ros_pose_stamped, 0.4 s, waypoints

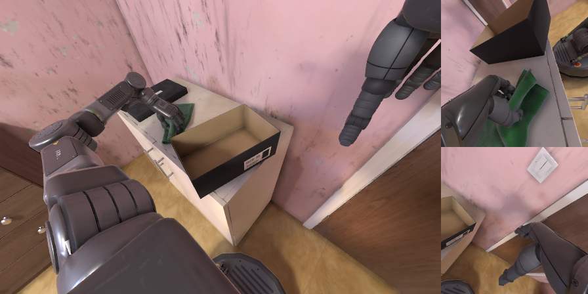R 365 52 343, 0 0 -100, 100 0 0, 96, tips 15 -12 123, 21 106 124, 4 106 125, -13 107 122, -28 104 102. L 332 604 19, 1 0 -100, -43 90 -1, 31, tips 15 -26 124, 21 -72 125, 4 -71 125, -13 -66 122, -28 -68 109. Camera 131 60 483, 41 50 -76, 68 -72 -11
right_pose: {position: {x: 0.3654, y: 0.0522, z: 0.3434}, orientation: {x: -0.707, y: -0.708, z: 0.001, w: 0.000}}
right_gripper: {position: 0.0960}
right_thumb: {thumb_x: 0.0149, thumb_y: -0.0120, thumb_z: 0.1231}
right_index: {index_x: 0.0211, index_y: 0.1056, index_z: 0.1242}
right_middle: {middle_x: 0.0039, middle_y: 0.1063, middle_z: 0.1253}
right_ring: {ring_x: -0.0126, ring_y: 0.1067, ring_z: 0.1216}
right_little: {little_x: -0.0282, little_y: 0.1043, little_z: 0.1022}
left_pose: {position: {x: 0.3322, y: 0.6041, z: 0.0195}, orientation: {x: -0.223, y: 0.975, z: -0.002, w: 0.004}}
left_gripper: {position: 0.0307}
left_thumb: {thumb_x: 0.0150, thumb_y: -0.0255, thumb_z: 0.1238}
left_index: {index_x: 0.0209, index_y: -0.0718, index_z: 0.1254}
left_middle: {middle_x: 0.0038, middle_y: -0.0707, middle_z: 0.1251}
left_ring: {ring_x: -0.0126, ring_y: -0.0660, ring_z: 0.1216}
left_little: {little_x: -0.0277, little_y: -0.0682, little_z: 0.1095}

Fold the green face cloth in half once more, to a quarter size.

right_pose: {position: {x: 0.3655, y: 0.0521, z: 0.3432}, orientation: {x: -0.707, y: -0.708, z: 0.000, w: 0.000}}
left_pose: {position: {x: 0.3017, y: 0.6264, z: 0.0180}, orientation: {x: -0.078, y: 0.997, z: 0.001, w: -0.002}}
left_gripper: {position: 0.0315}
left_thumb: {thumb_x: 0.0149, thumb_y: -0.0254, thumb_z: 0.1238}
left_index: {index_x: 0.0214, index_y: -0.0717, index_z: 0.1256}
left_middle: {middle_x: 0.0038, middle_y: -0.0714, middle_z: 0.1255}
left_ring: {ring_x: -0.0126, ring_y: -0.0661, ring_z: 0.1216}
left_little: {little_x: -0.0276, little_y: -0.0680, little_z: 0.1095}
